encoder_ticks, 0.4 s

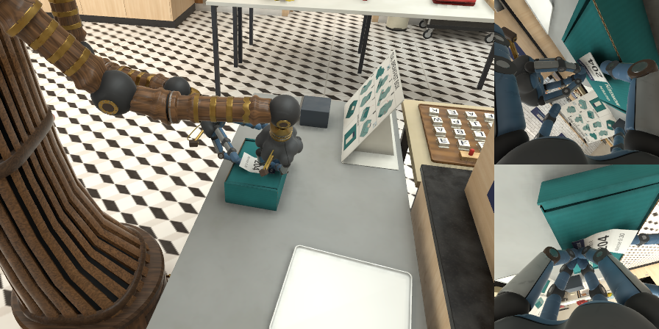R joints -24 30 31 64 11 -92 -114, 734 -48 100, -1 44 -90, -36 84 42, 0, tips 0 -7 177, 10 3 180, -1 12 180, -11 2 180. L joints -41 -9 13 101 -9 -31 28, 661 -17 152, 82 -33 -47, -52 -8 -85, 117, tips 0 72 179, 145 0 159, 0 -65 179, -146 0 157. Torso joints 565. Base. Camera 663 -1034 841, -1 80 -60, 100 2 0
1779,2392,2398,2772,2175,997,751,0,0,-7,177,10,3,180,-1,12,180,-11,2,180,1587,1944,2192,3195,1942,1699,2370,117,0,72,179,145,0,159,0,-65,179,-146,0,157,565,0,0,2048

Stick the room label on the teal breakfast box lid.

1779,2390,2397,2765,2174,1004,749,0,0,-2,175,-4,0,172,0,-2,172,4,0,171,1586,1944,2210,3188,2006,1722,2350,124,0,78,180,147,0,157,0,-65,179,-146,0,158,564,0,0,2048
